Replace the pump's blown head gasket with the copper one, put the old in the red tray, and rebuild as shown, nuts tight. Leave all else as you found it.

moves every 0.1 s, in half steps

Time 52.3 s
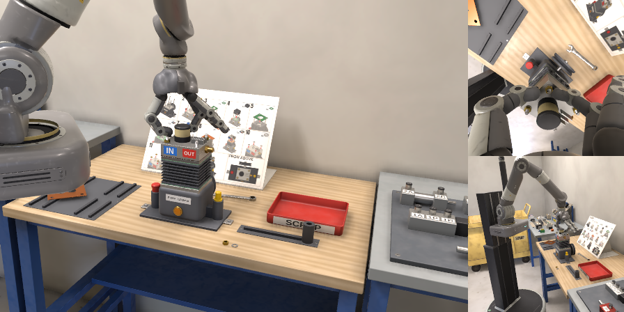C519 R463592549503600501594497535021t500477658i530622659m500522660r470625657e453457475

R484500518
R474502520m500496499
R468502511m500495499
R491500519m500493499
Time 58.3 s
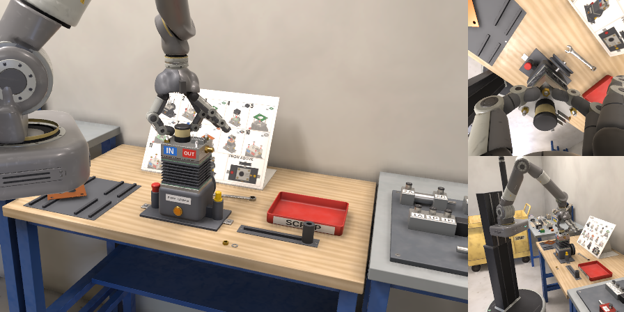C519 R464592551503600501594497535019t500478658i530622659m500520660r470625657e454458476

R486500482
R486500498
R484500518
R474500520m500495499
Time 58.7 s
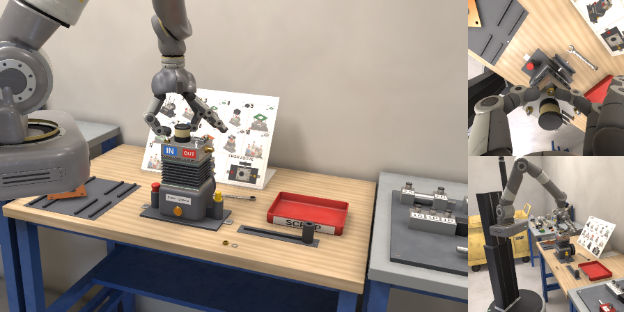C519 R462592551503600501594497535023t500478658i530622659m500525661r470625657e453457476

R468500511m500493498
R491500519
R524500533m500492497
R551500527m500497499e531522507
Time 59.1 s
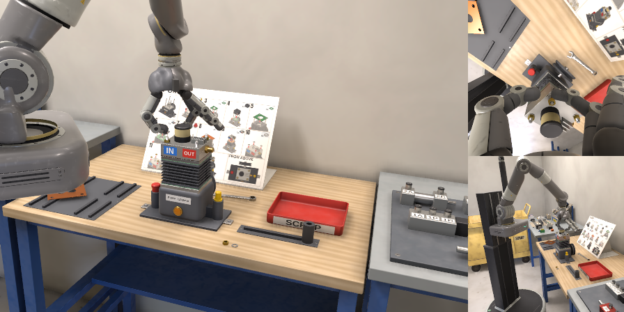C519 R461592556503600501593497535017t500478658i530622659m500519660r470625657e454459480

R558502504m500501500
R525500485m500502501
R490498475
R493500461
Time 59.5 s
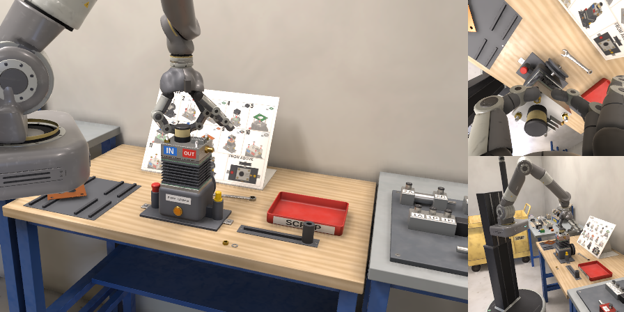C519 R466592555502600501594497535019t500477658i530622659m500519660r470625657e456460478

R507500460
R502500480501500499500t500501499
R486502503501498496500
R482502508501498496500
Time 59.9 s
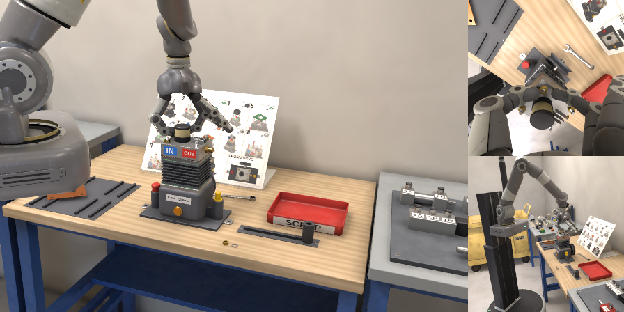C519 R466592551504600502593496535019t500477658i530622659m500519660r470625657e454458476

hold
hold
hold
R499500501500488500500t500504500i500503497m500496500
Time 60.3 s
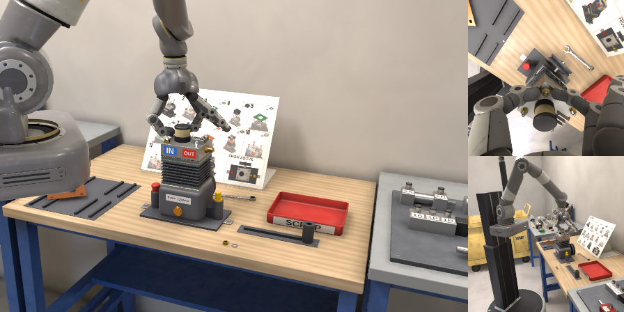C519 R465592551505600502593495536019t500477658i530622659m500519660r470625657e453457476

R500500503500478500500t500505500m500495500
R501500501500484500500m500495500
R500500500t500504500i500503497m500495500
Rt500499500m500499500
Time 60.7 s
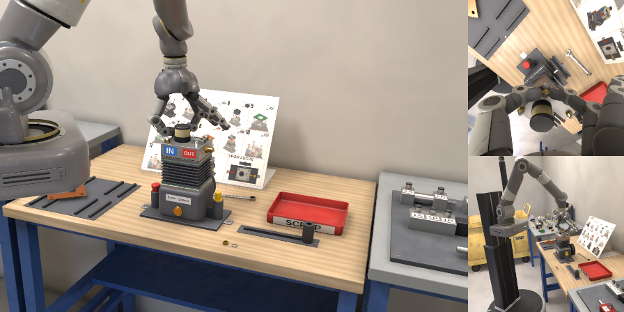C519 R465592552505600503589494546010t500482658i530621660m500515661r470625657e454458476

Rt500502498i500502498m500495497r500498502
Rt500505497i500499501m500490494r500493506
Rt500508496i500495504m500486492r500493506
Rt500507496i500493505m500488493r500492506
